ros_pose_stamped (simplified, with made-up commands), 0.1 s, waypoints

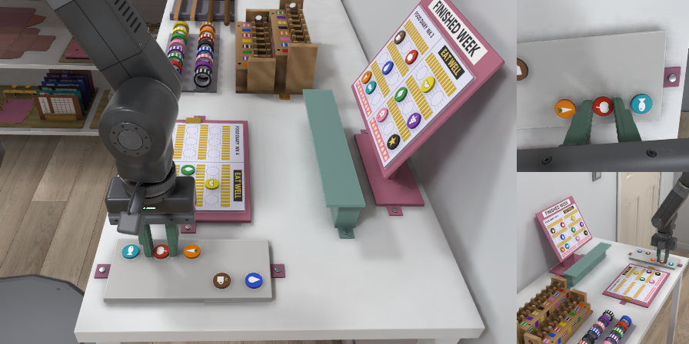R 447 -173 24, 2 0 -100, -99 14 -2, 25. Camera 482 -629 564, 17 73 -66, 98 -18 5
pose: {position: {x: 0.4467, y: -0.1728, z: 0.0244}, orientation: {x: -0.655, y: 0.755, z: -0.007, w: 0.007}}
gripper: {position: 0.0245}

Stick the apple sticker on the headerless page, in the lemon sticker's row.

pose: {position: {x: 0.4395, y: -0.1722, z: 0.0255}, orientation: {x: -0.653, y: 0.756, z: -0.029, w: 0.024}}
gripper: {position: 0.0126}
